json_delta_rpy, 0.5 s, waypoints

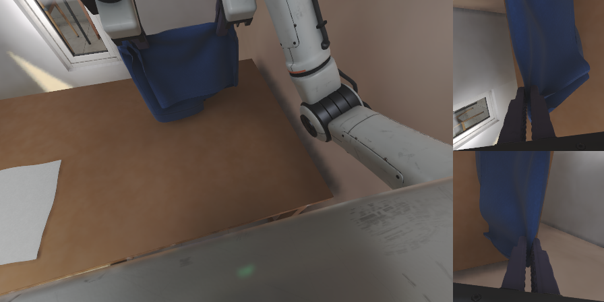R 616 -126 454, 62 0 -79, 79 4 62, 8. L 610 57 451, 61 0 -79, -79 -3 -61, 7. Base. Head -14 57. Camera 138 -18 678, 52 -13 -84, -25 -97 0

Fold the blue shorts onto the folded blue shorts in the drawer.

{"right": {"position": {"x": -1.1, "y": 24.9, "z": 28.8}, "rotation": {"roll": 0.3, "pitch": -0.1, "yaw": 0.3}, "grip": 0.04}, "left": {"position": {"x": -0.5, "y": 25.4, "z": 29.2}, "rotation": {"roll": 0.1, "pitch": -0.1, "yaw": 0.2}, "grip": 0.05}, "base": {"forward": 0.4, "left": 0.0, "turn_left": 0.0}}
